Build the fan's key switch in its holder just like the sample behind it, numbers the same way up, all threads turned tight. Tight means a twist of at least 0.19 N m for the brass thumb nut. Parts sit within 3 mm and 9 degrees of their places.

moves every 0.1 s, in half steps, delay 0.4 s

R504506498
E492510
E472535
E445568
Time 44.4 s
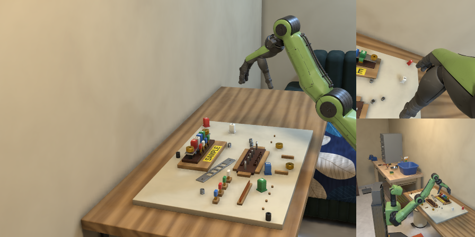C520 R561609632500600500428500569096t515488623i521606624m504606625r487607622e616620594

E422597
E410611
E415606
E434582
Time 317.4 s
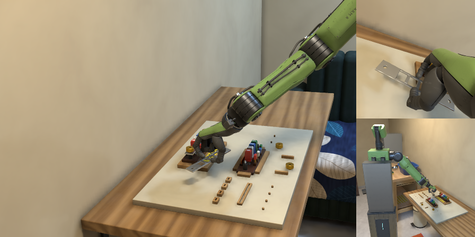C520 R515648566487599496427493568013t517527607i518565608m507544566r490541559e599575587

R500506496
hold
R499506494
R499508494
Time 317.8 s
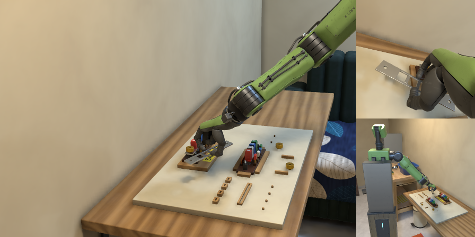C520 R515644567486599498431491572013t517527607i517565608m507545563r490542557e598574588

hold
R500506496
hold
hold
B500500496
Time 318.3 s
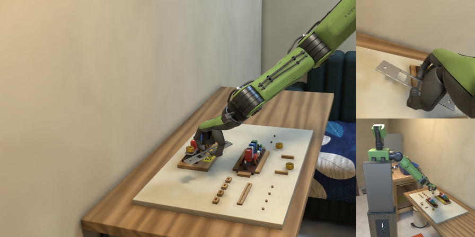C520 R515644566486599498431491572013t517527607i517565608m507545563r490542556e598574588

B500500483
R501506498 B500500465
B500500452
B500500453
B500500466
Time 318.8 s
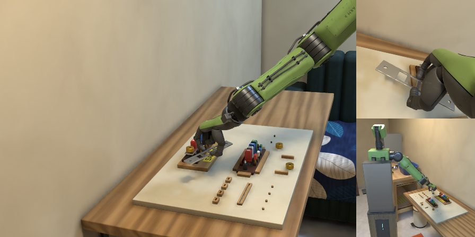C520 R515644568486599498432491573013t517527607i517565608m507545563r490542556e598574588

hold
R498506490
hold
hold
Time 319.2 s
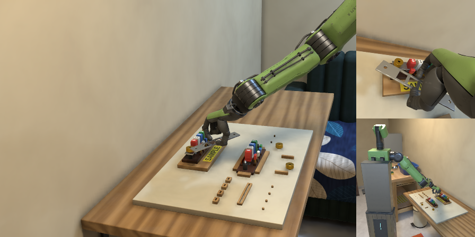C520 R522644589486599500442491581013t517527607i517565608m507545563r490542556e606574597

hold
hold
hold
hold
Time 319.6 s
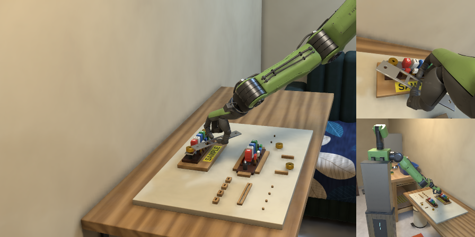C520 R523644590486599500443491581013t517527607i517565608m507545563r490542556e608574599

R522504494498488504500
R544502493495474507500
R556500496495468507500
R558498497495466502500
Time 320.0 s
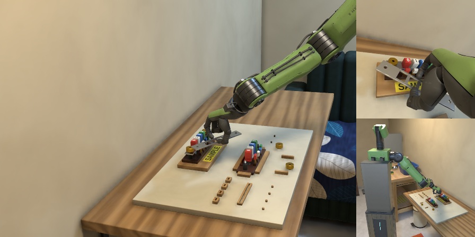C520 R523644590486599500443491581013t517527607i517565608m507545563r490542556e608574599

R556498496496466498500
R553498495497468497500
R553498495499468493500
R554500497498468490500t499508496i502491496r500501500
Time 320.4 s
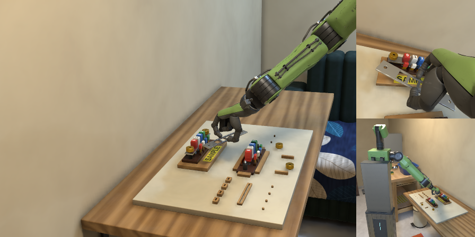C520 R531643589483598495429491570013t517527607i517565608m507545563r490542556e614568608

R553508499496468489500
R546518498497472488500
R531528498499482493500
R513534499
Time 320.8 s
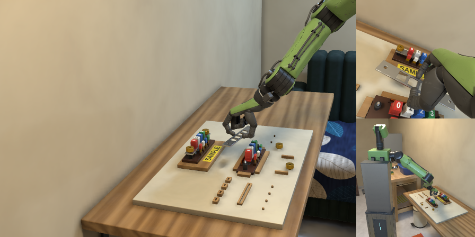C520 R542641589488599489414495551013t517527607i517565609m507545563r490542556e616555619

R503524499
hold
R500504500500500500500
hold
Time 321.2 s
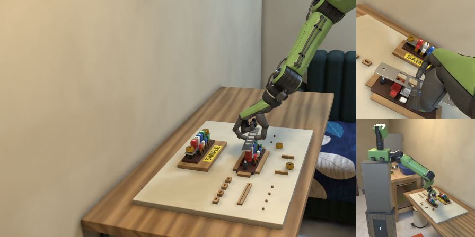C520 R551645588497599486406502535013t516527607i518565609m507545563r490543556e617548623

hold
R499510502497508501500
R499516502497514501500
hold
R500506500500504500500
hold
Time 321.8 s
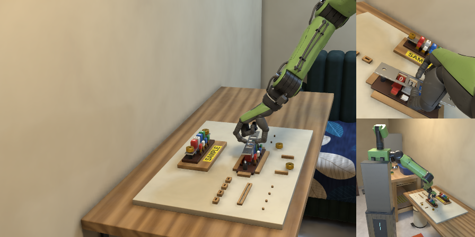C520 R551647588497599486406502535013t516527607i518566609m507545563r490543556e620552622

R500502500
hold
hold
hold
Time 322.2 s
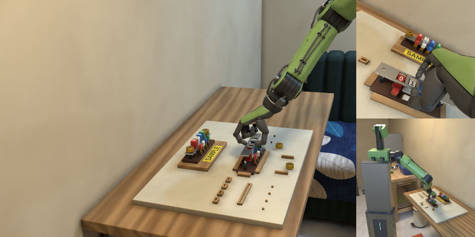C520 R551648589495599485409502541013t516527607i518566609m507545563r490543556e621555620

R500504500
R500506500
R500508500
R501508498
R501510498
R501514498
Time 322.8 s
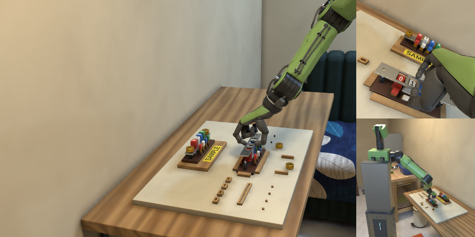C520 R550649589495599485409502542013t516527607i518566609m507545563r490543556e621555620

R500516500
R500516500
R503512499
hold
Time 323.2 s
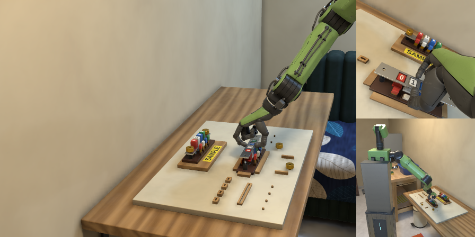C520 R550650589495599485409502542013t516527607i518566609m507545563r490543556e622557619

hold
hold
hold
R499502502
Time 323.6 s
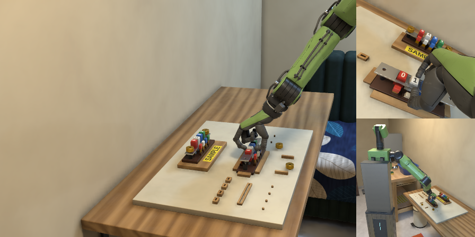C520 R550653588496599485409502542013t516527607i518566609m507545563r490543556e624560618

R500500504
hold
hold
hold
Rt501507497i501492496
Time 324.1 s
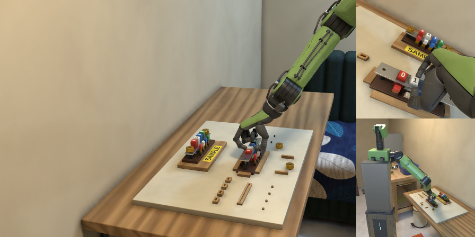C520 R550653589496599485409502542013t516527607i518566609m507545563r490543556e624560618

Rt500504498i500496498
Rt500499500i500501500
Rt500498500i500502500
Rt499496501i500503500
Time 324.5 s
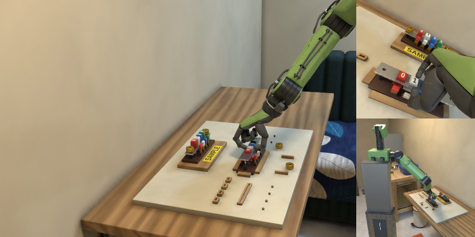C520 R550652589496599485409502542013t516527607i518566609m507545563r490543556e623559618

Rt500496500i500505500m500499503r500499503
Ri499504499m500499506r500499505
Rt501499499i499502499m500500507r500499505
Rm500500506r500499505
